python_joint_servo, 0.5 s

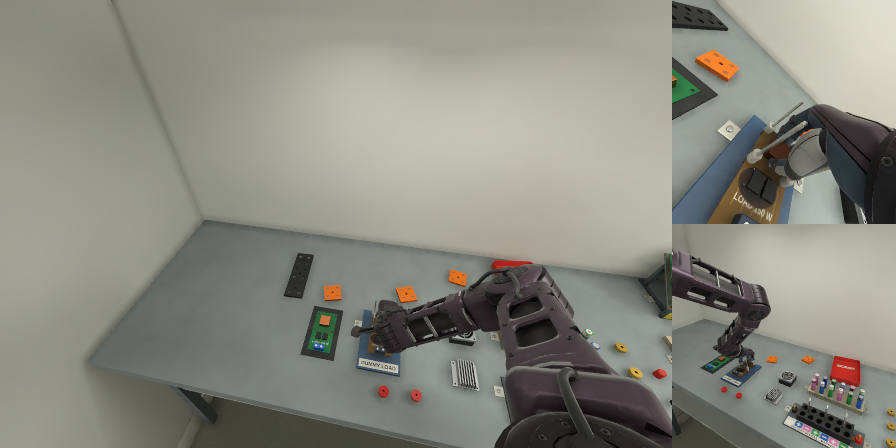R joints 52 51 -110 88 4 -58 126, 453 -320 36, 10 -7 -99, 82 -56 12, 23, tips 13 21 104, 20 57 105, 5 57 105, -8 33 52, -17 33 47. Torso joints 880. Base. Camera 128 -37 759, 69 -30 -66, -41 -91 0
arm.servo_j([0.913, 0.896, -1.916, 1.538, 0.065, -1.018, 2.206])
arm.gripper.move(0.023)
arm.move_thumb(0.013, 0.021, 0.104)
arm.move_index(0.020, 0.057, 0.105)
arm.move_middle(0.005, 0.057, 0.105)
arm.move_ring(-0.008, 0.033, 0.052)
arm.move_little(-0.017, 0.033, 0.047)
torso.move(0.880)
base.move(0.000, 0.000, 0.000)

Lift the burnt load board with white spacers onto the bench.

arm.servo_j([0.964, 0.963, -1.899, 1.663, 0.103, -1.075, 2.145])
arm.gripper.move(0.008)
arm.move_thumb(0.015, 0.039, 0.099)
arm.move_index(0.019, 0.047, 0.103)
arm.move_middle(0.005, 0.048, 0.102)
arm.move_ring(-0.008, 0.033, 0.049)
arm.move_little(-0.017, 0.033, 0.045)
